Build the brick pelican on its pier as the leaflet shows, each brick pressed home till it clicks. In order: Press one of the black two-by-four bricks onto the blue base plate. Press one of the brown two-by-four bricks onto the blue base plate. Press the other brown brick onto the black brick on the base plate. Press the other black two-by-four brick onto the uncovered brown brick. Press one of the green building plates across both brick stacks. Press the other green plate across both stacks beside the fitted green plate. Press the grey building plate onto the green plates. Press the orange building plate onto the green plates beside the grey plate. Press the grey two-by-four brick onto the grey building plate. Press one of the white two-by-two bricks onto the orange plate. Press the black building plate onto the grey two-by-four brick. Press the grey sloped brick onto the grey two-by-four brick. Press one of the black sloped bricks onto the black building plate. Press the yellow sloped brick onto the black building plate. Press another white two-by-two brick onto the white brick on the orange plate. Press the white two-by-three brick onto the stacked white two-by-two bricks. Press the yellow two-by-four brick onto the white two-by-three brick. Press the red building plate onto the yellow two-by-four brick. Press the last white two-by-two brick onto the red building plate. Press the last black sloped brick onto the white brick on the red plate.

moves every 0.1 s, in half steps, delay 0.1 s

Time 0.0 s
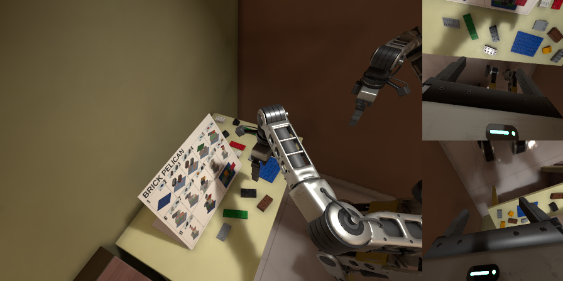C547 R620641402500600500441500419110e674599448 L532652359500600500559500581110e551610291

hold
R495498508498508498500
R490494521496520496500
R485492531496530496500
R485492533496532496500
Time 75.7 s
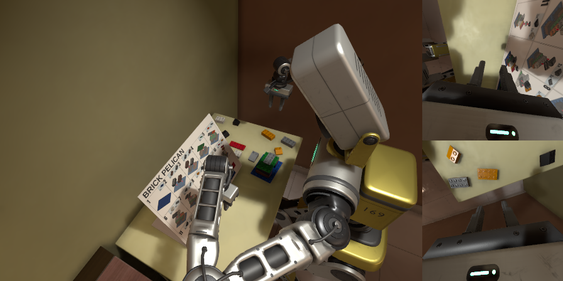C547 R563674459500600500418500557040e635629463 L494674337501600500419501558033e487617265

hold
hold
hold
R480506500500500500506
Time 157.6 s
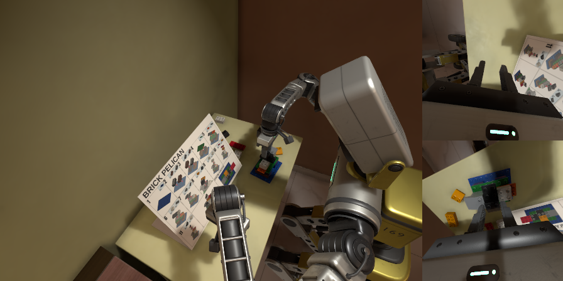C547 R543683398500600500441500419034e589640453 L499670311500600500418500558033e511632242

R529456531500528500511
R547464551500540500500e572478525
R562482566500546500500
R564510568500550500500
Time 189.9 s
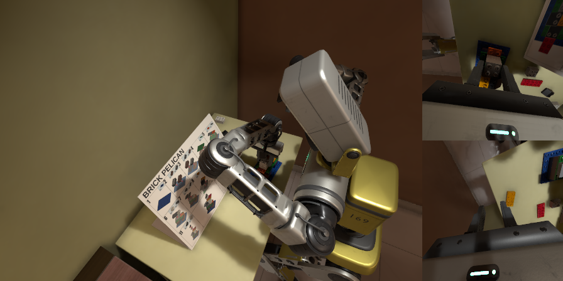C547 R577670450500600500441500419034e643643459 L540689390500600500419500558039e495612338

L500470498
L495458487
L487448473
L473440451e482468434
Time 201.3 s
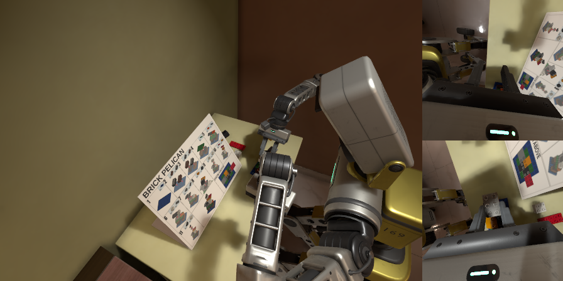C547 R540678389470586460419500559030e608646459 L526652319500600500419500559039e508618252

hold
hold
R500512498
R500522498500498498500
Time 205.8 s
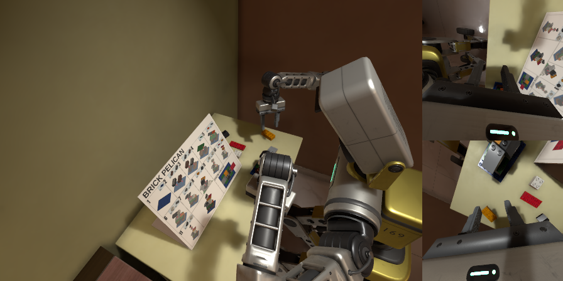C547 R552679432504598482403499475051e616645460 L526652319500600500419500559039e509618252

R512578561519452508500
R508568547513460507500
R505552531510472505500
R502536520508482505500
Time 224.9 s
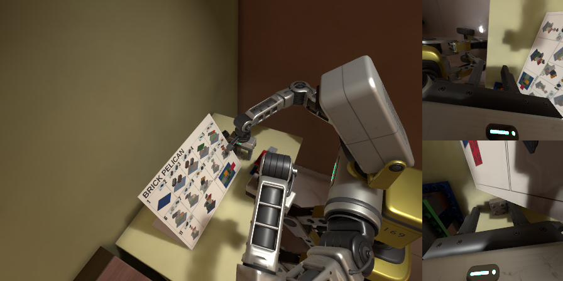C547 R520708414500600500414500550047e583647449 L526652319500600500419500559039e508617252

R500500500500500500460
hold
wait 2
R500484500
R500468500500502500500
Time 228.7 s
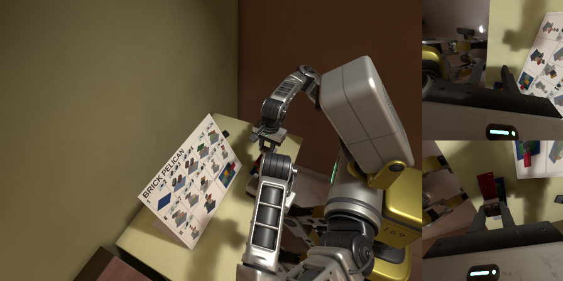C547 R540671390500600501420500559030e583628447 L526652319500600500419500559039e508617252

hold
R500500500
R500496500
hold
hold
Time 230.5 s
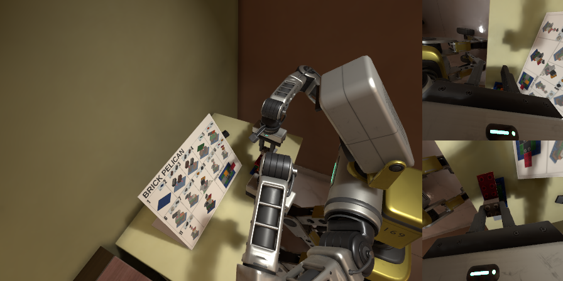C547 R540672390500600500420500560030e583628447 L526652319500600500419500559039e508617252

R500500500
R500496500
R498496500500498500500
R496498498
R498504498
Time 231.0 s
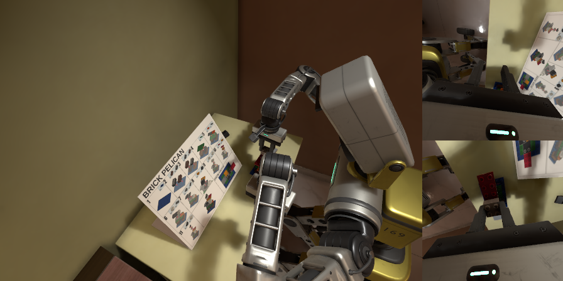C547 R540671390500600500419500559030e583628447 L526652319500600500419500559039e508617252

R500506500
hold
hold
hold
R500508500
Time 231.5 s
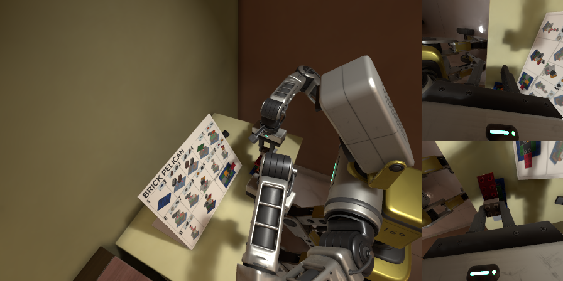C547 R540672390500600500419500559030e583628447 L526652319500600500419500559039e508617252

R500516500e502498500
R500522500e500504500
R500526500500500498500
R498530500500500496500
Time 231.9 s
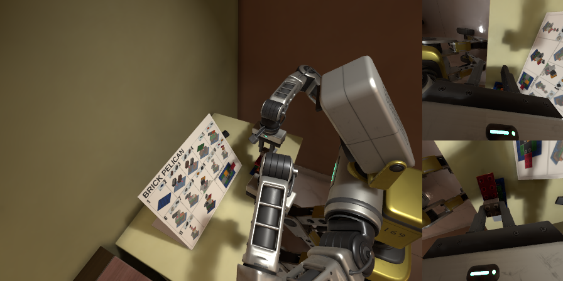C547 R540673390500600500419500559030e583628447 L527652318500600500419500559039e508617252

R498532500
R500534500500500500500
R500530500498500504500
R500518500500500502500
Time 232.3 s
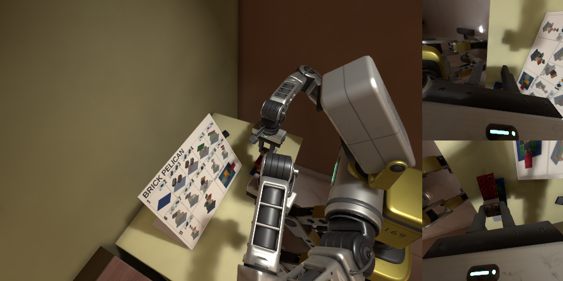C547 R540673390500600500419500559030e583628447 L527652318500600500419500559039e508617252

R500504500500500500500
R498502500500500498500
R500500500
hold
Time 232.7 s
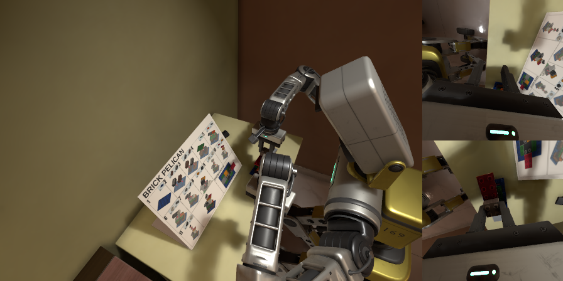C547 R540673390500600500419500559030e583628447 L526652319500600500419500559039e508618252

hold
hold
R500500500500500500510
R500500500500500500509
R500498500
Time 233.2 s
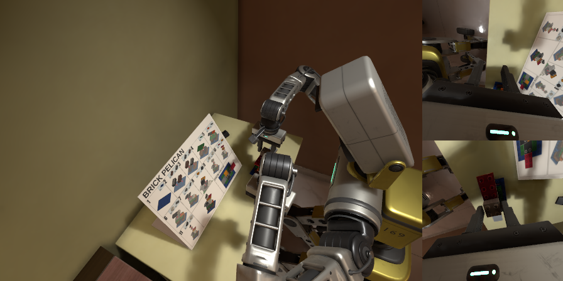C547 R540673390500600500419500559040e583628447 L526652319500600500419500559039e508617252

R500486500
R498472502500502500500
R493460511500508500500
R483454527500518500500
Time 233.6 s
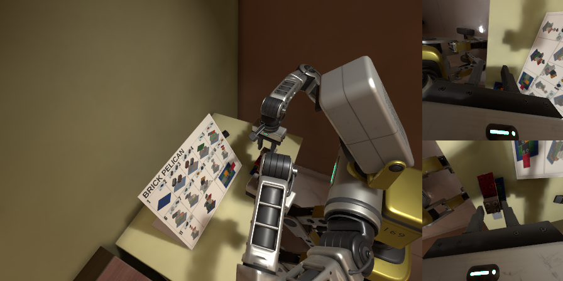C547 R540669390500600500420500560039e583627446 L526652319500600500419500559039e508617252

R467458551500532500500
R455468574500544500512
R445480591500552500500e516490506
R443488597500556500500e516478502
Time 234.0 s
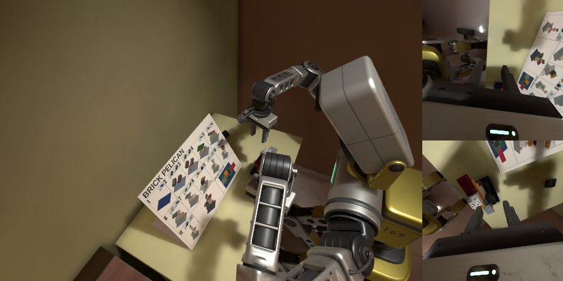C547 R532661402501600500438500578051e585624447 L526652319500600500419500559039e508617252

R441494597500558500500e504482496
R439498597502560500500e495494493
R439508597502562500500e483504490
R441516597502564500500e475504486
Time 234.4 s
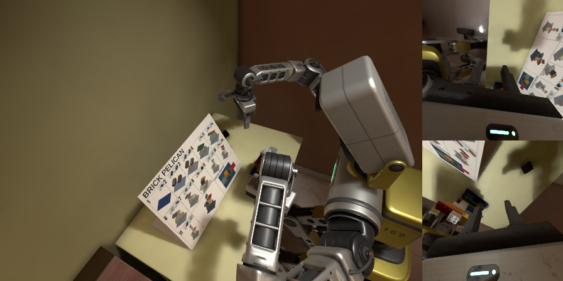C547 R520659423501600499477501597051e586621446 L526652319500600500419500559039e508617252

R443530593502564502500e467512485
R443546587502562502500
R450568578502562500500
R458584564502560500500
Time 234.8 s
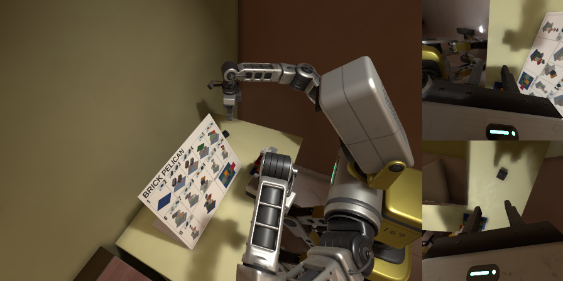C547 R508667442500600499523501597051e580624443 L526652319500600500419500559039e508617252

R467598549502558500500
R476604536502554502500
R486598521502546502500
R493584511502538500500
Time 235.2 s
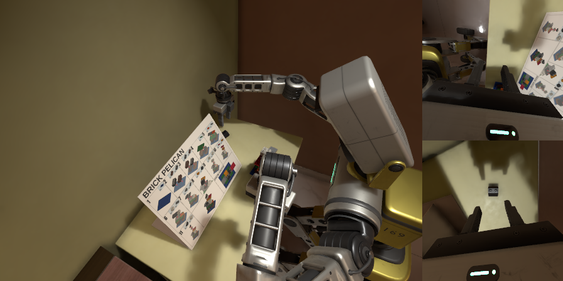C547 R502687452500600500560500580051e573633441 L526652319500600500419500559039e508617252

R496564504500528500500
R496546502500518500500
R498524500
hold
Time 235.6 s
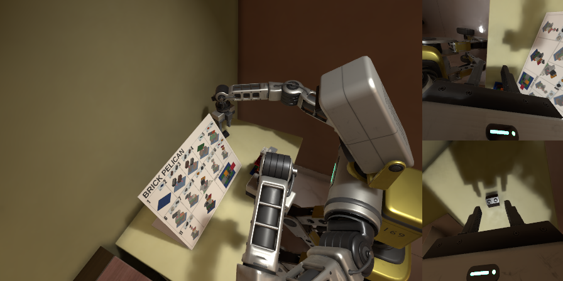C547 R501699453501600500574500568051e572640440 L526652319500600500419500559039e508617252

hold
hold
R502514500
R502530500
R502536500
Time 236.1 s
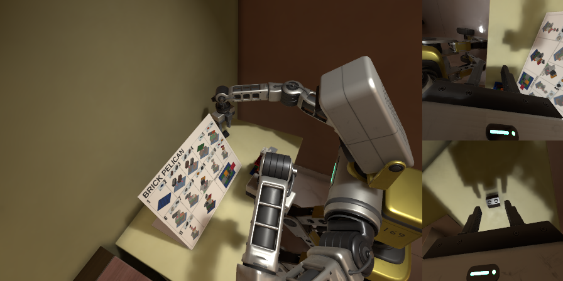C547 R501700453500600500573500568051e572641441 L526652319500600500419500559039e508617252

R502530500
R502522500
R502516500
hold
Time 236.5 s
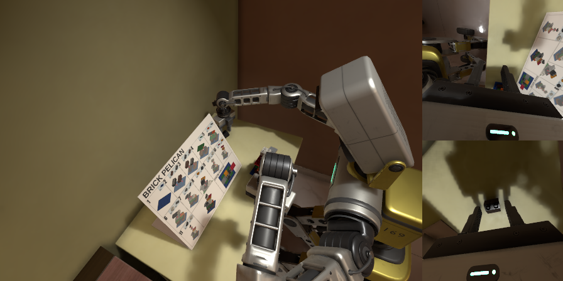C547 R501707453501600500573500568051e572644441 L526652319500600500419500559039e508617252

hold
R500500500500500502460
R500500500500500502460
R500500500500500500467
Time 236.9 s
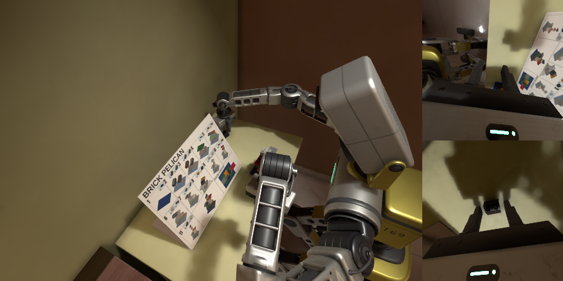C547 R501708453500600500573500568033e572645441 L526652319500600500419500559039e508617252

hold
hold
R500500500
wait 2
R500484500500498500500
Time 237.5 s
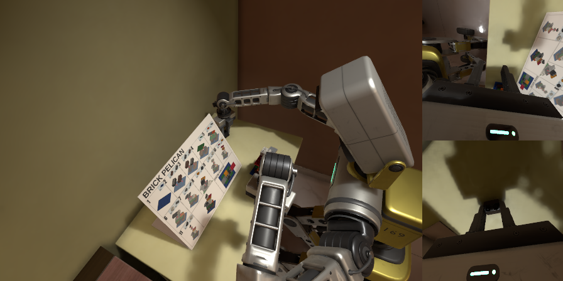C547 R501708453500600500573500568030e572645441 L526652319500600500419500559039e508617252

R500464500500492500500
R500438498500480500500
R505420494500470500500
R507404489500460500500
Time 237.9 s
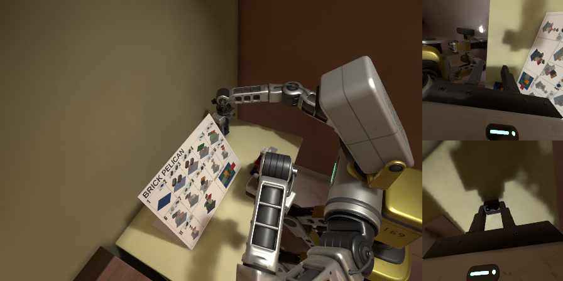C547 R502701452500600500568500573030e573641441 L526652319500600500419500559039e508617252

R512398481500452500500
R517398467500448500500
R524404458500446500500
R533416447500444498500
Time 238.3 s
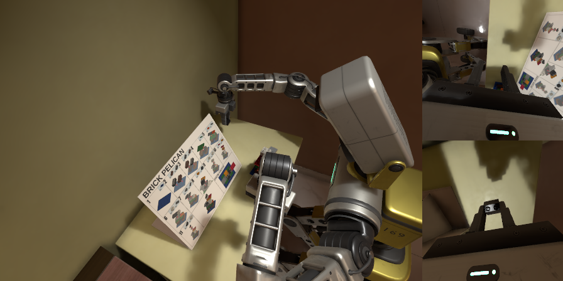C547 R504680448499600500541500591030e576631443 L526652319500600500419500559039e508617252

R540428434498442498500
R548444422498442500500
R550460414500440500500
R553478409500440498500
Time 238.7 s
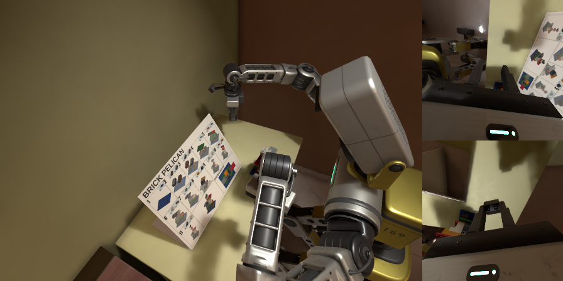C547 R512664435499600500500500600030e582624445 L526652319500600500419500559039e508617252

R555490407498442498500
R557498405498444498500
R557502405498446500500
R555504405498448500500
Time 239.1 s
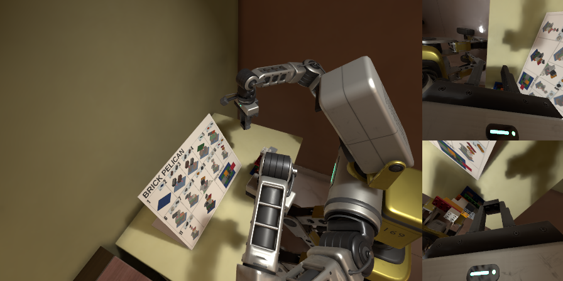C547 R524661416500600501457499591030e587622447 L526652319500600500419500559039e508617252

R553506407498450498500
R548512414498456498500
R541514426498464500500
R529514451498476500500
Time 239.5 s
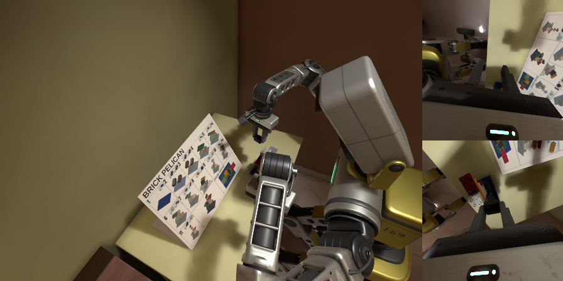C547 R535662396500600501428500569030e585622446 L526652319500600500419500559039e508617252

R517514471500486500500
R507510489
hold
R500500500
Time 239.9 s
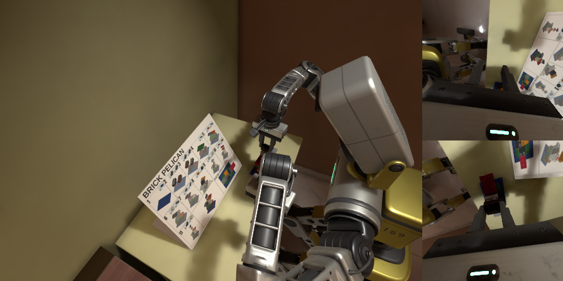C547 R540665389500600501420499560030e583622445 L526652319500600500419500559039e508617252

hold
hold
R500506500
R498510500498498498500e502500502
R500512502
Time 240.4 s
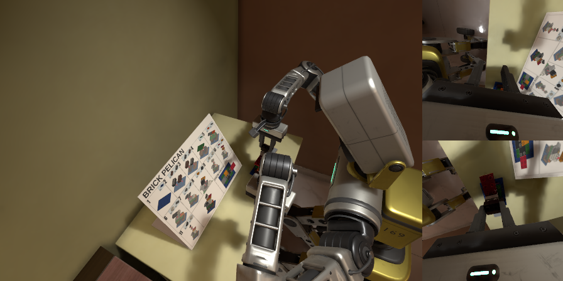C547 R540665389500600500420499560030e583623445 L526652319500600500419500559039e508617252

R500510502500500500500
R500508500
hold
hold
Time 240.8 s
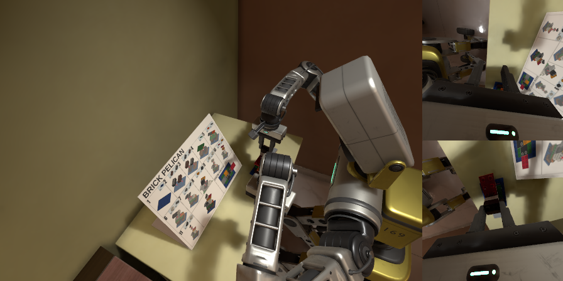C547 R540667389500600500420500559030e583623446 L526652319500600500419500559039e508617252

R500508500
R500516500
R500522500
R500526500500500498500
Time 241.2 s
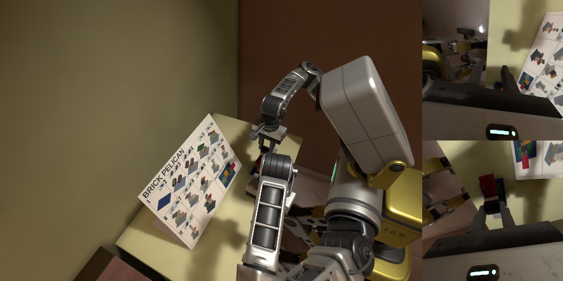C547 R540668389500600500420500559030e583623446 L526652319500600500419500559039e508617252

R498530500500500496500
R498532500
R500534500500500502500
R500530500497500506500
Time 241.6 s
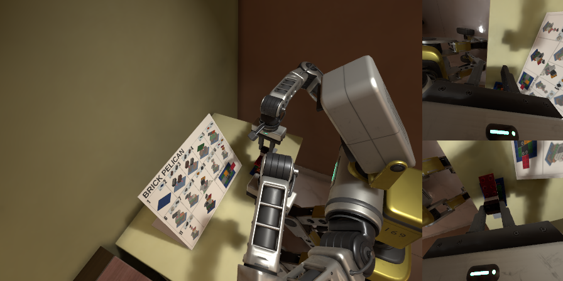C547 R540668389501600500420500559030e583623445 L527652318500600500419500559039e508617252

R500518500498500504500
R498504500500500500500
R498500500500500498500
hold
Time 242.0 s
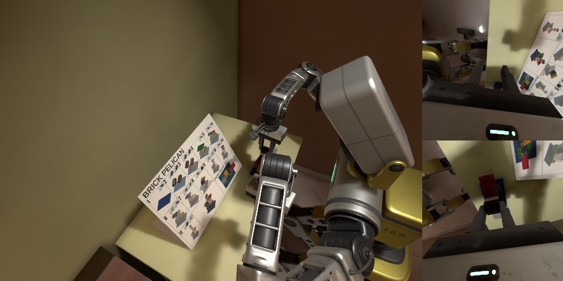C547 R540668389500600500420500559030e583624446 L526652319500600500419500559039e508618252

hold
hold
R500500500500500500510
R500500500500500500509
hold
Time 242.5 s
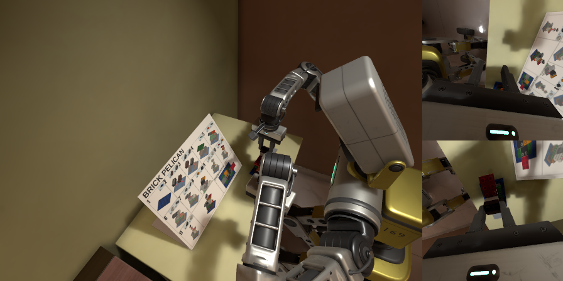C547 R539668389500600500420500559040e583624446 L526652319500600500419500559039e508617252

hold
R500498500
R500486500
R502470502
R513452507
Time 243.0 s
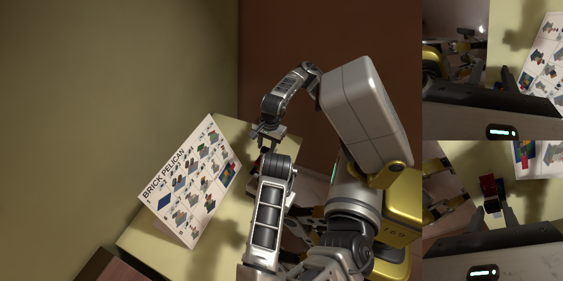C547 R540666389500600500420500559039e583623446 L526652319500600500419500559039e508617252

R531440517
R555438529e554474519
R576444541500500498540e584466526
R586462544500500498540e594478529
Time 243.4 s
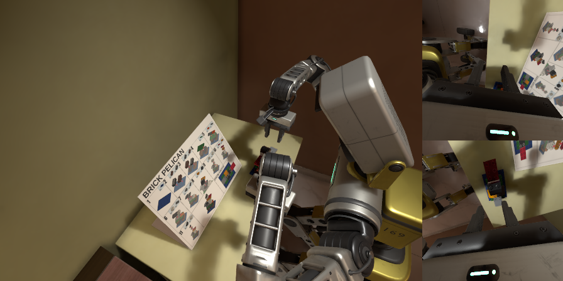C547 R548654394500600500420500559039e590618447 L526652319500600500419500559039e508617252

R580482542500500500540e586500528
R559498532500500500521
R536504520
R515504507
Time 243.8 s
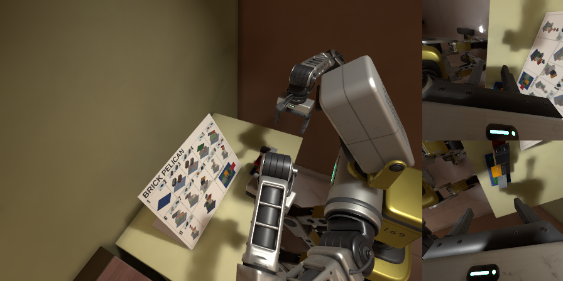C547 R563650402499600500420500560090e607617453 L526652319500600500419500559039e508617252

hold
R500502500
hold
hold
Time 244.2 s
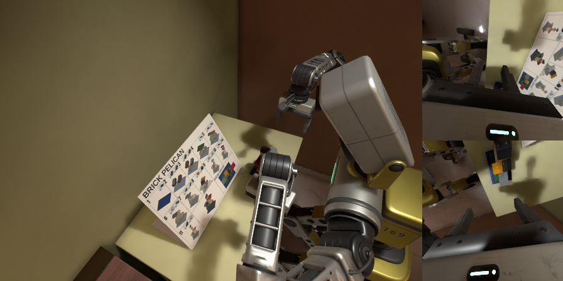C547 R564651402500600500420500559090e609618454 L526652319500600500419500559039e508617252

hold
hold
hold
hold
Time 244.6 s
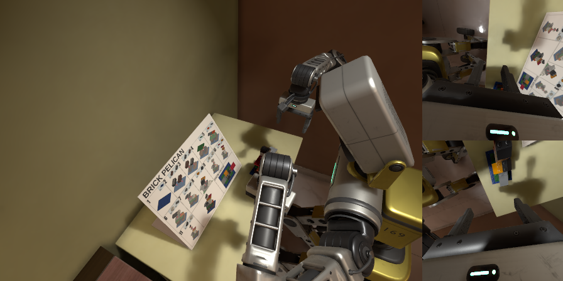C547 R564651402500600500420500559090e609618454 L526652319500600500419500559039e508617252

done
